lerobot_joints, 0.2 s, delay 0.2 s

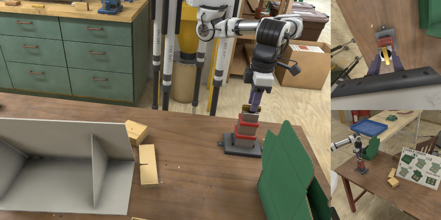R joints -34 104 82 83 77 101 -118, 794 -84 178, -1 3 -100, 92 -39 -2, 31. Torso joints 609. Base. Camera 1378 -547 609, -79 24 -56, 26 96 5
{"j1.pos": -33.6, "j2.pos": 104.4, "j3.pos": 81.9, "j4.pos": 82.8, "j5.pos": 77.3, "j6.pos": 101.4, "j7.pos": -118.5, "grip.pos": 28, "t1.pos": 608.6, "forward.pos": 0.0, "left.pos": 0.0, "turn_left.pos": 0.0}

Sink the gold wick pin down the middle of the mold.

{"j1.pos": -32.4, "j2.pos": 108.0, "j3.pos": 79.7, "j4.pos": 78.9, "j5.pos": 74.7, "j6.pos": 104.8, "j7.pos": -117.1, "grip.pos": 28, "t1.pos": 608.6, "forward.pos": 0.0, "left.pos": 0.0, "turn_left.pos": 0.0}
